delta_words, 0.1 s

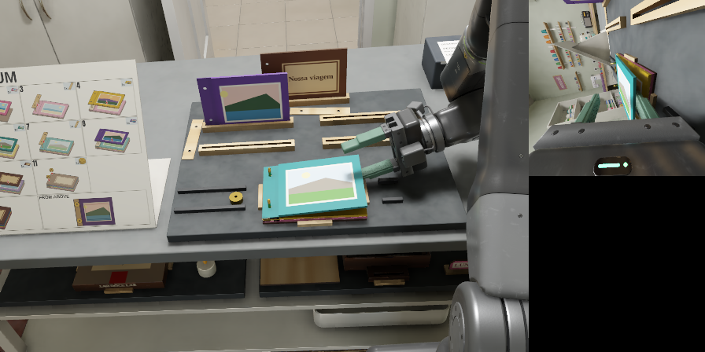R 107 623 679, -96 25 -15, 25 97 -1, 62. Base. Camera 1586, -6 69 72, 100 8 0

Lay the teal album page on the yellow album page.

R right 1 B500500500
